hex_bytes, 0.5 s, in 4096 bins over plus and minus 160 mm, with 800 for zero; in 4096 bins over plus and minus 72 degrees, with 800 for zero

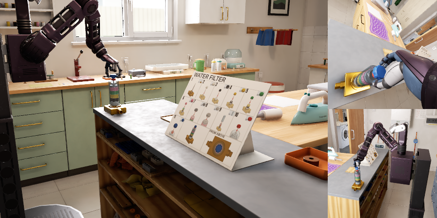R -274 212 1634, 0 100 -1, 99 0 -16, 45, tips 13 10 105, 20 68 105, 5 68 105, -8 34 55, -18 33 49. Base. Camera 419, 0 24 97, 100 1 0

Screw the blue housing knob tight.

7FA80580480080E1AA70E8008008008008008008008008008008008007FA7F380B800800800
